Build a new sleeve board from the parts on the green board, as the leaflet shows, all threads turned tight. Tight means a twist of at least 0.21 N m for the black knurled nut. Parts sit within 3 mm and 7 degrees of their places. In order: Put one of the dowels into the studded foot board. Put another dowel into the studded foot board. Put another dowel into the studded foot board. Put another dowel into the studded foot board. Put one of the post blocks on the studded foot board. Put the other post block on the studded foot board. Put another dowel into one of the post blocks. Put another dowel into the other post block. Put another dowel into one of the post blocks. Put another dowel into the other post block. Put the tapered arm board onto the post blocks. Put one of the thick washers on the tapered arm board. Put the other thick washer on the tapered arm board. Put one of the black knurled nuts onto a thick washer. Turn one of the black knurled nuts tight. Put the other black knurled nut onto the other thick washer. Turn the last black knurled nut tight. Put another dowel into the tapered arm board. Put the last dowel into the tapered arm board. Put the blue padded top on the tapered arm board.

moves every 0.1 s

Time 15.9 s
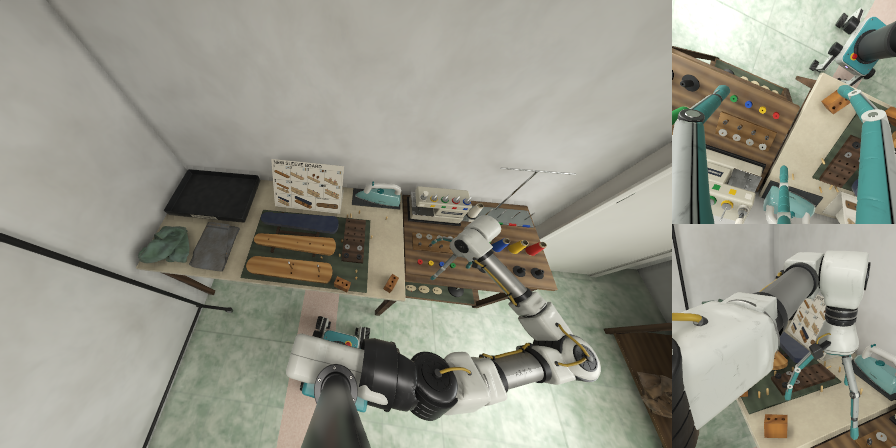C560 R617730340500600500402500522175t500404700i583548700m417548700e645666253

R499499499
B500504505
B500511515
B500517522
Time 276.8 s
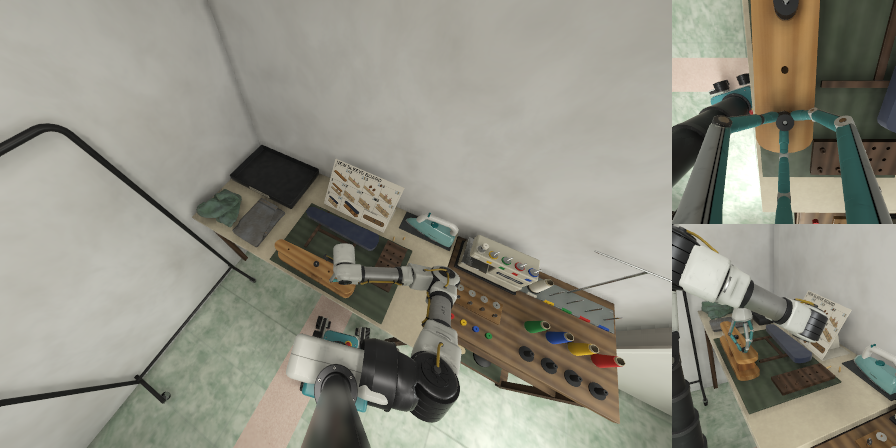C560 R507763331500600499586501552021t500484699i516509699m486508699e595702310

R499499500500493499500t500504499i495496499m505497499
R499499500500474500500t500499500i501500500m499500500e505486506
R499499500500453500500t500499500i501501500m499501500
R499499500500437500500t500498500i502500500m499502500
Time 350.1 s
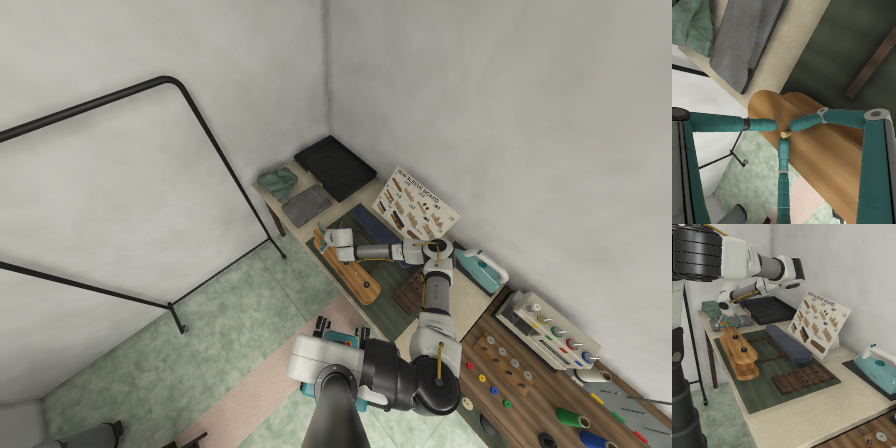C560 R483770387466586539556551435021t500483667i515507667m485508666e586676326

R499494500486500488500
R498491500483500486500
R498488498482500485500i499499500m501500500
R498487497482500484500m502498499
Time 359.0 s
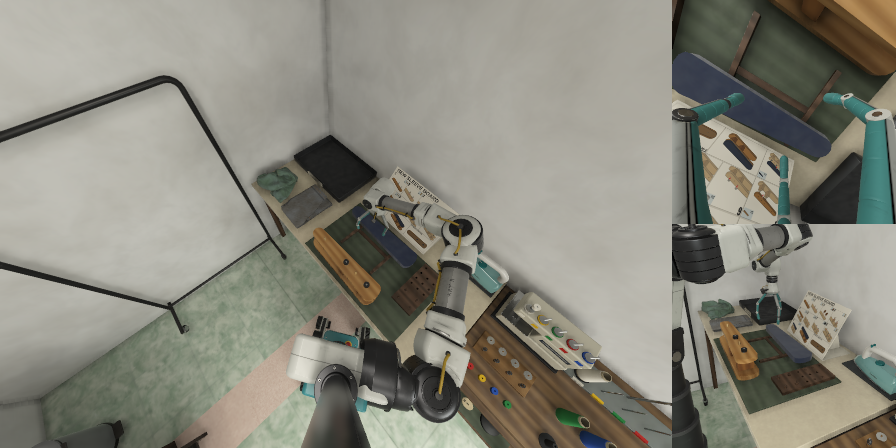C560 R548753399500600499437500578134t500426699i564537699m437537699e590642326

R524510505501541499500
R524511505501541499500e503505499
R524513505500541499500e501508500
R524514505500540500500e499508502
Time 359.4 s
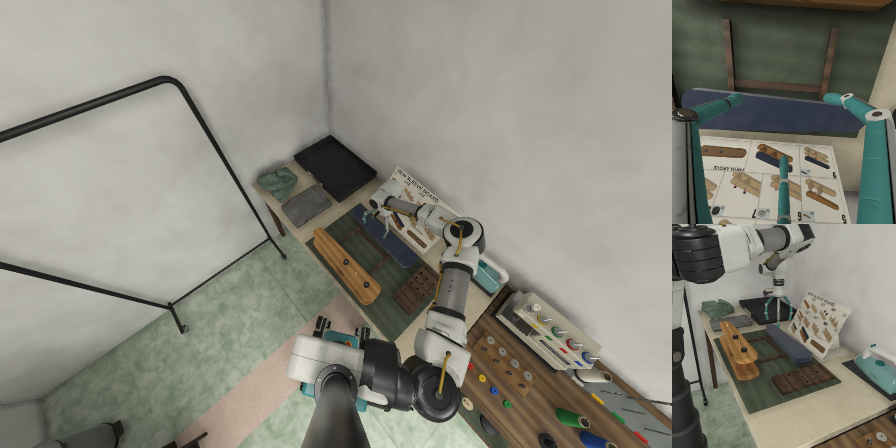C560 R557758401500600500480500598134t500426699i564537699m437537699e591644325

R522515505500540500500e503516500
R522517504500540500500e507521497
R520519503500540500500
R518521503500540499500
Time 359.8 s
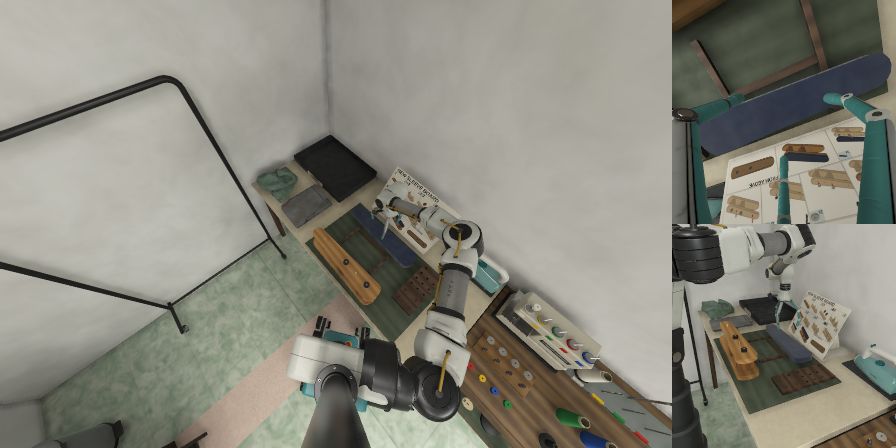C560 R565763403499600499527501596134t500426699i564537699m437537699e593649325

R515522503501540499500
R511524502501541499500
R507526501501535500500
R504527500500525500500e495528501
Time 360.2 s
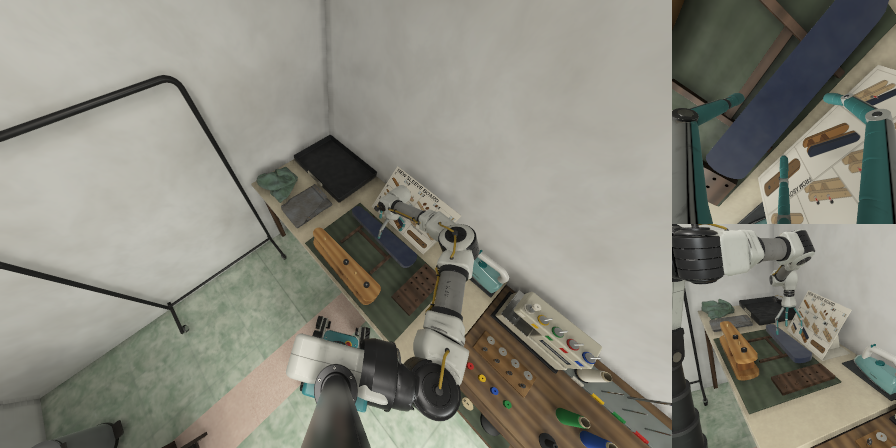C560 R569772404500600500567500574134t500426699i564537699m437537699e592655325

R501523500500514500500
hold
R499505499
hold
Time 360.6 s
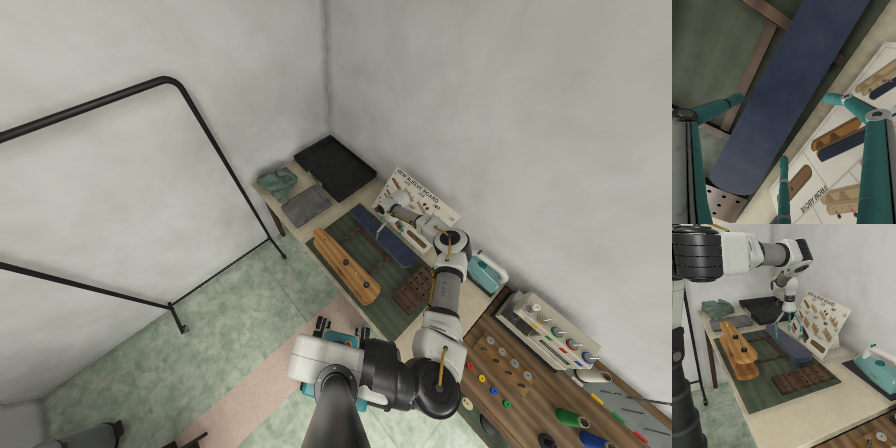C560 R570779404500600500576501565134t500426699i564537699m437537699e591661325

hold
hold
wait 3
R499497499
hold
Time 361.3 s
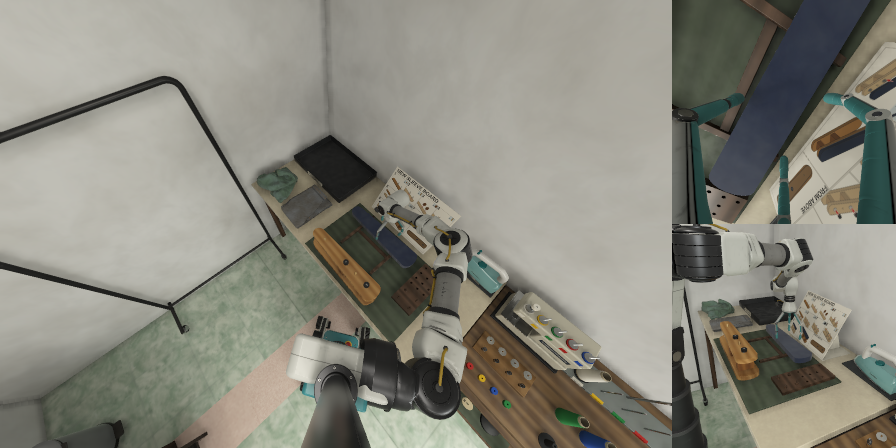C560 R570779404500600500576500565134t500426699i564537699m437537699e591661325

hold
hold
hold
R498505498
R498511497
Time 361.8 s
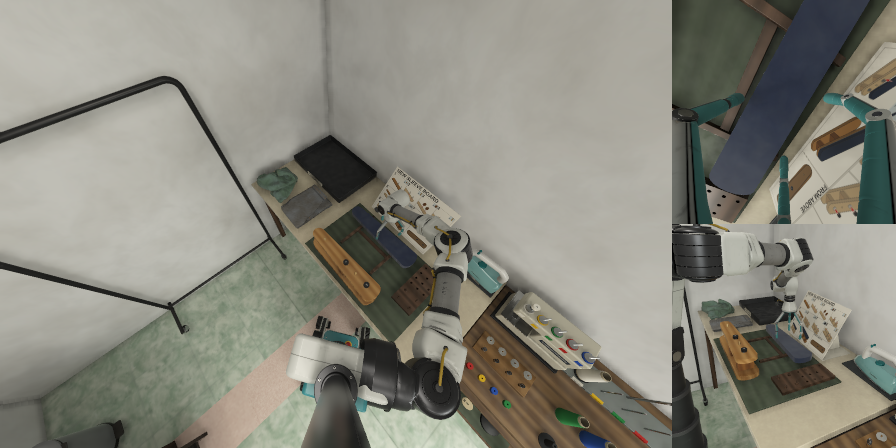C560 R570779404500600500576500565134t500426699i564537699m437537699e591661325

R498516497
R499517498
R499516499
R499515498
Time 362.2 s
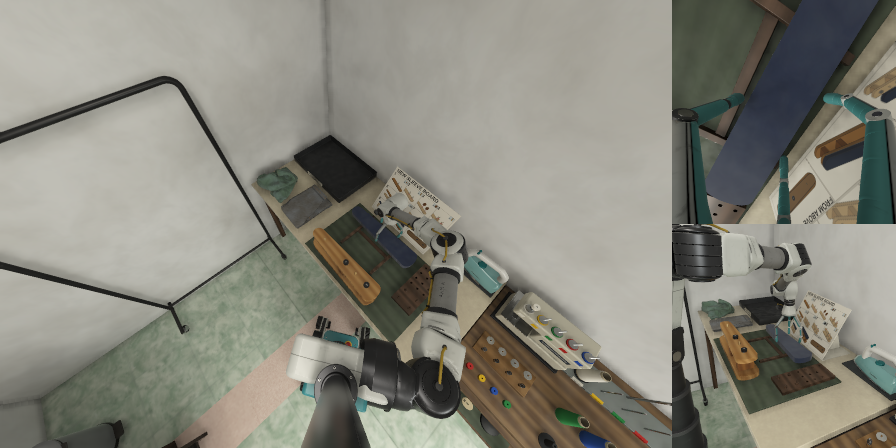C560 R570785403500600500576501565134t500426699i564537699m437537699e590666326

R499509499
hold
hold
hold
Rt500504500i497498500m503498500
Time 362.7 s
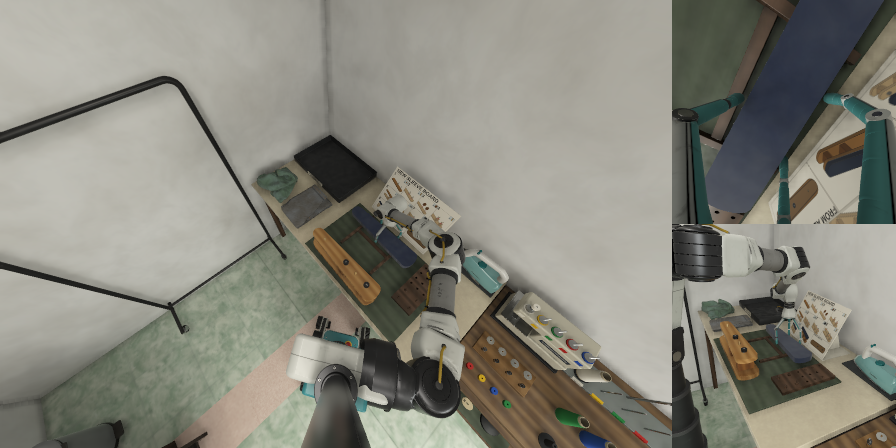C560 R570787403500600500576500565134t500426699i564537699m437537699e589668326

R499499499500500499500t500506500i495497500m505497500
Rt500506500i495497500
Rt500506500i495497500m505497500
Rt500502500i495497500m505497500
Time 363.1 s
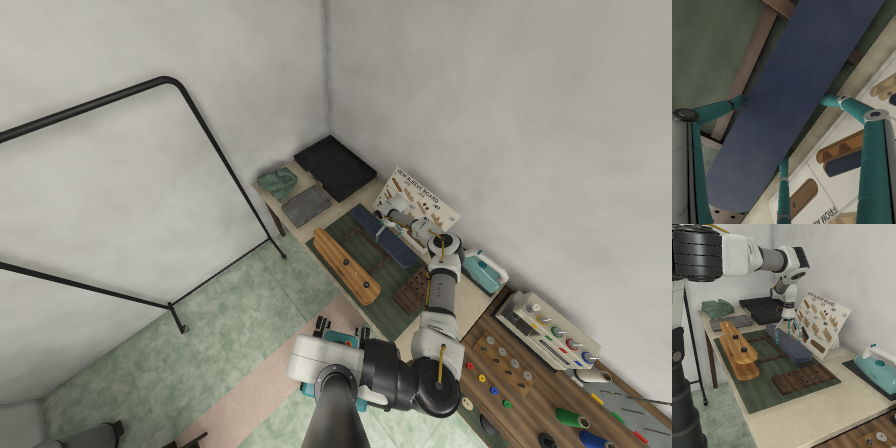C560 R570787403500600500576500565122t500433699i557533699m441534699e589668326

Ri495497500
Ri495497501m505496501
Ri495497501m505496501
Ri495497500
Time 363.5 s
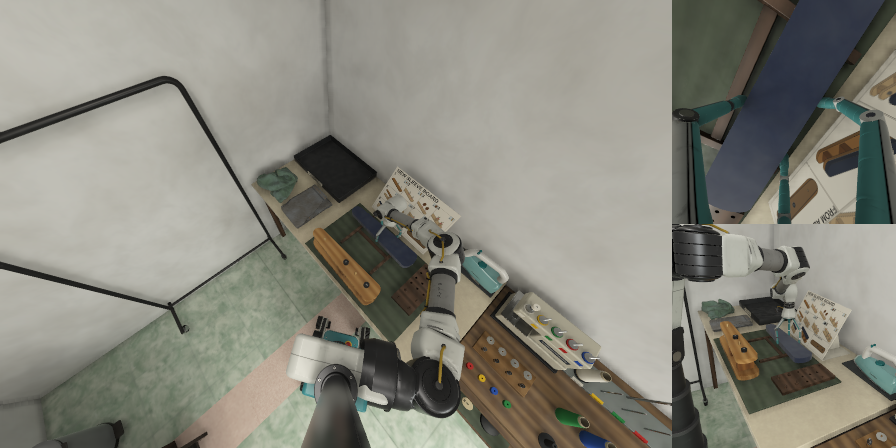C560 R570787403500600500576500565116t500432699i551530700m443533699e589668326

Ri496498500m504497500
Ri496498500
Ri500499500m504497500
Rt500502501i501500500m504497500
hold
Rm504496500
Rt500501500m504496500
hold
Rm504496500
Rt500501500m504496500
Rm505496500
Rm501498500
Rt500508501i492495500m508494501
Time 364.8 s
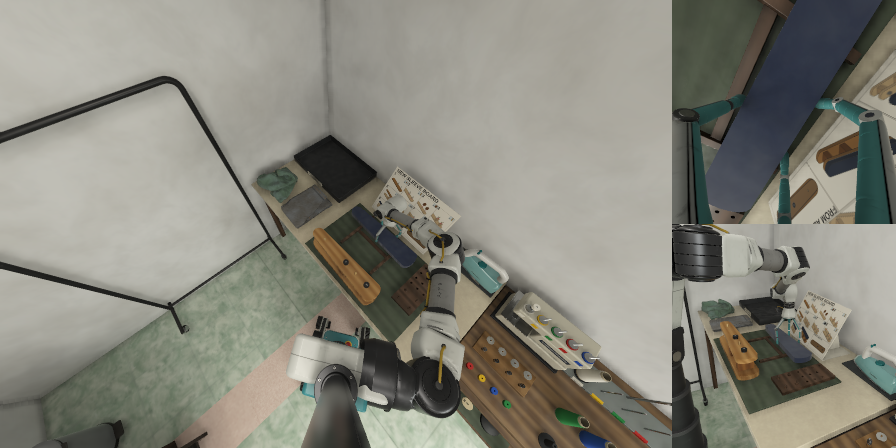C560 R570787403500600500576500565113t500430699i550529700m447532699e589668326

Rt500515501i483490499m517489500
Rt500521500i477487497m524485499
R499496499i482488498m520485499
R499486499t500524499i484486497m516484498
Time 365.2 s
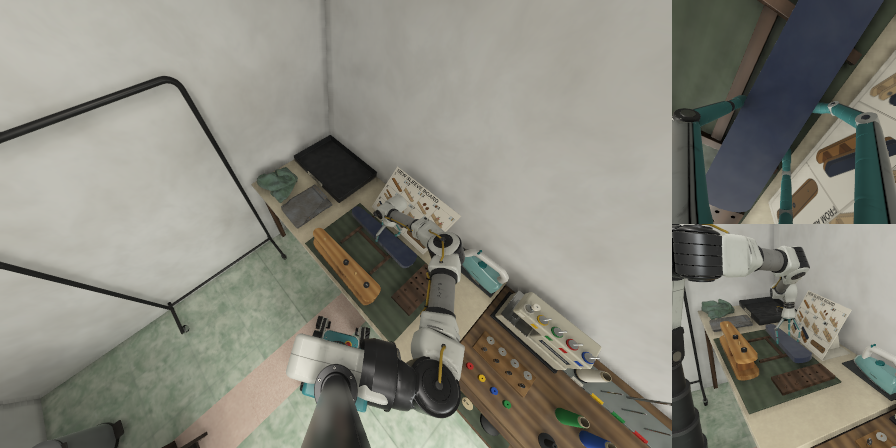C560 R570787403500600500576500565101t500433699i541527699m456531700e589668326

R499473499t500522500i486484498m513483498e507482499
R496454498i487483498m513482498e512468498
R493441494e516458495
R485435487i488482498m513481498
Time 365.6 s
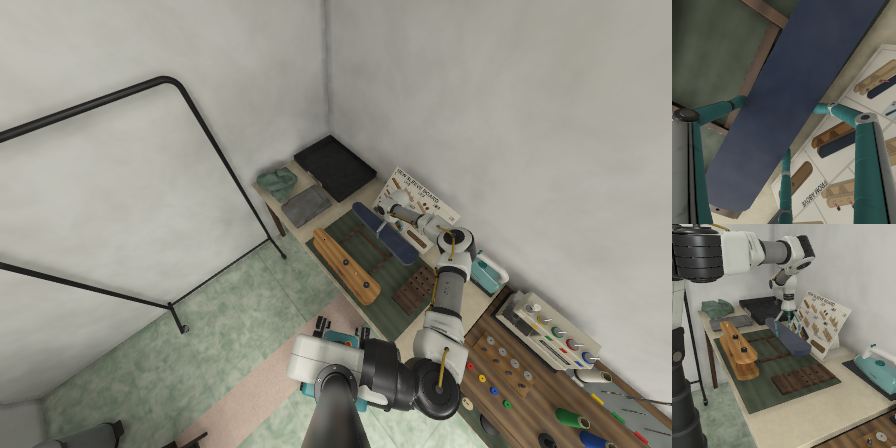C560 R569773402501600500576499565100t500433699i540527699m455530700e592658325

R476438479
R464449470i490482498m512482498e513458490
R455461463e507465493
R450474458e502471495
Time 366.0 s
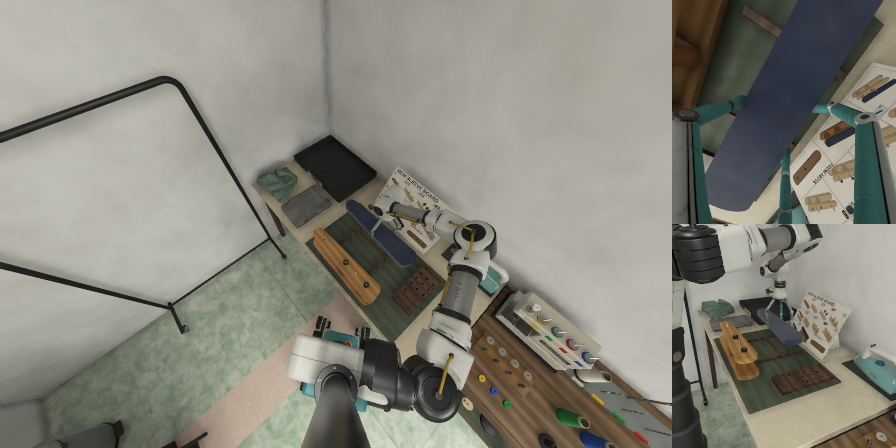C560 R557757393501600501576499565100t500432699i541526699m455529700e597643322

R447483456i491482498m511482498e497477498
R447490456e494483500
R449492458499501501500m509482498e492487502
R458493465e494490501
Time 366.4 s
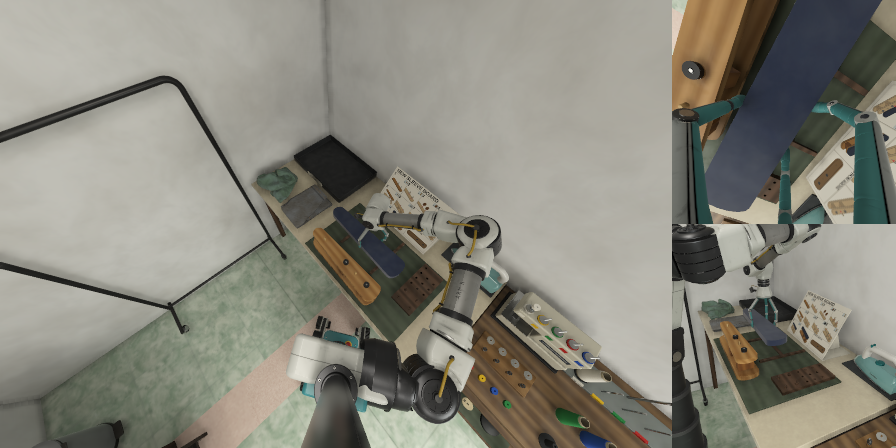C560 R540754379501600500576499565101t500431699i541525699m455529699e596635322

R468491473i492482498m508482499e494490501
R481493484e496495501
R490495492
hold
